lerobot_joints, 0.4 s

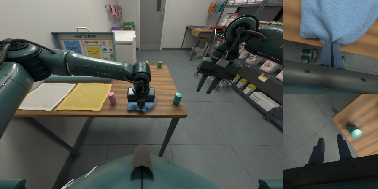R joints 103 58 -84 107 -75 102 -104, 421 -259 159, -2 5 -100, 41 91 4, 28. L joints 102 16 -103 104 -91 78 88, 426 3 46, 19 0 -98, 0 -100 0, 3. Torso joints 273. Base. Head 0 42. Camera 113 0 408, 74 0 -67, 0 -100 0
{"right_j1.pos": 103.0, "right_j2.pos": 58.0, "right_j3.pos": -84.4, "right_j4.pos": 106.8, "right_j5.pos": -75.4, "right_j6.pos": 102.4, "right_j7.pos": -104.4, "right_grip.pos": 26, "left_j1.pos": 102.4, "left_j2.pos": 15.8, "left_j3.pos": -103.0, "left_j4.pos": 104.1, "left_j5.pos": -91.5, "left_j6.pos": 77.7, "left_j7.pos": 88.3, "left_grip.pos": 2, "t1.pos": 273.1, "forward.pos": 0.0, "left.pos": 0.0, "turn_left.pos": 0.0, "pan.pos": 0.1, "tilt.pos": 41.9}

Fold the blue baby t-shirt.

{"right_j1.pos": 103.0, "right_j2.pos": 58.0, "right_j3.pos": -84.4, "right_j4.pos": 106.8, "right_j5.pos": -75.4, "right_j6.pos": 102.4, "right_j7.pos": -104.4, "right_grip.pos": 26, "left_j1.pos": 102.3, "left_j2.pos": 15.4, "left_j3.pos": -105.0, "left_j4.pos": 107.1, "left_j5.pos": -92.7, "left_j6.pos": 75.9, "left_j7.pos": 91.8, "left_grip.pos": 0, "t1.pos": 273.3, "forward.pos": 0.2, "left.pos": 0.0, "turn_left.pos": 0.0, "pan.pos": 0.1, "tilt.pos": 42.0}
